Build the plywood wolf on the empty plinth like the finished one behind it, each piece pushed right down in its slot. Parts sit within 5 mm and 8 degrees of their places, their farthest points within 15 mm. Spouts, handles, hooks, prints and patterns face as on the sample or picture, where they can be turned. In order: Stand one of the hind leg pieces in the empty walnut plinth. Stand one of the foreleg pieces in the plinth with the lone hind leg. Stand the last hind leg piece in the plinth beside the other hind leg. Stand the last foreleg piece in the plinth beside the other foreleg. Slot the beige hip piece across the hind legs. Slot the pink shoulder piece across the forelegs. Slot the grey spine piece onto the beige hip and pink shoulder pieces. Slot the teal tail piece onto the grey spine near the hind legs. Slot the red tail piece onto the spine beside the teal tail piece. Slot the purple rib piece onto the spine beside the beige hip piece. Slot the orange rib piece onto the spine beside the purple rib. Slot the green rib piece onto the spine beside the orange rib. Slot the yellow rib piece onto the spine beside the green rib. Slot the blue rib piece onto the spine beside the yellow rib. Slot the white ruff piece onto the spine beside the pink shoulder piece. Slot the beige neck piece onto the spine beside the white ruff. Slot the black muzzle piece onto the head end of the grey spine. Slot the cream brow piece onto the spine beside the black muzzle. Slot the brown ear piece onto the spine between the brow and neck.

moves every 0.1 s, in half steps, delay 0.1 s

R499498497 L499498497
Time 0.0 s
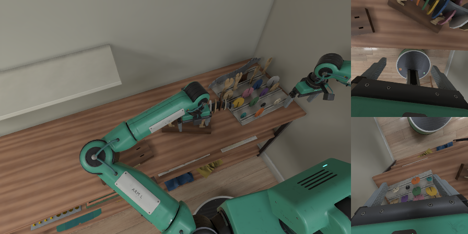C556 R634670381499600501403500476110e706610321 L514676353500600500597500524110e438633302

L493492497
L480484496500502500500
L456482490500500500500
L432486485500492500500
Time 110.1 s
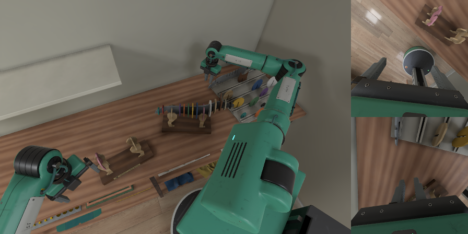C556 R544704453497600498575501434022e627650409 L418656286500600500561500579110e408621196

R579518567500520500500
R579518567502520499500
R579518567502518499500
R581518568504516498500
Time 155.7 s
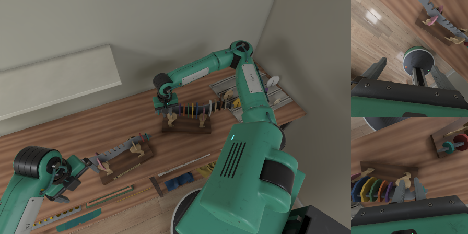C556 R485692383499600497403499477022e571634422 L418656285500600500561500579110e408621196

R593494552497520499500
R593494552499520498500
R593496552499522498500
R592498551500520500500
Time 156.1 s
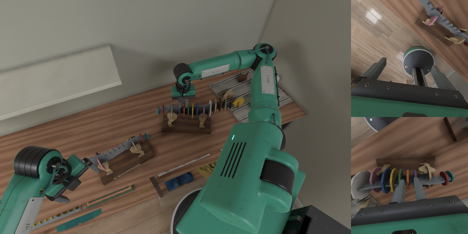C556 R506690395499600496400499493022e596638420 L418656286500600500561500579110e408621196

R595500551500520500500
R594502550502520499500
R593506548501520497500
R593508548501520497500
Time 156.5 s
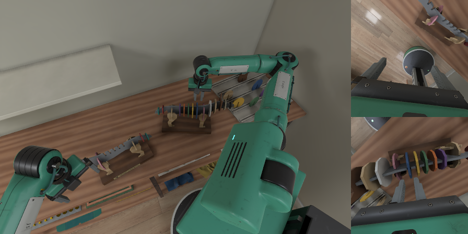C556 R526691406498600496400499509022e620645413 L418656286500600500561500579110e408621196

R593508548502520499500
R596508549502520499500
R595508547502522499500e568530444
R597510546502522499500e559534444
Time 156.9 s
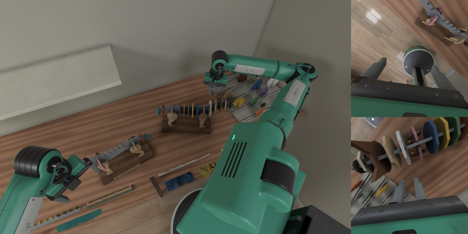C556 R547693417498600497403499524022e638651401 L418656286500600500561500579110e407621196

R596512544502522499500
R596514544504524498500
R597516541504526498500
R597516541504526498500
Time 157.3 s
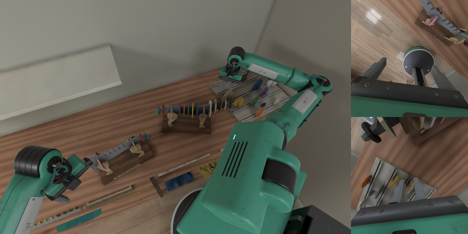C556 R568696428498600498409499540022e651657388 L418656286500600500561500579110e407621196

R596516540504526498500e532518454
R598520539503528496500e530520455
R598520539503526496500e524516460
R597522537504524498500e520508465
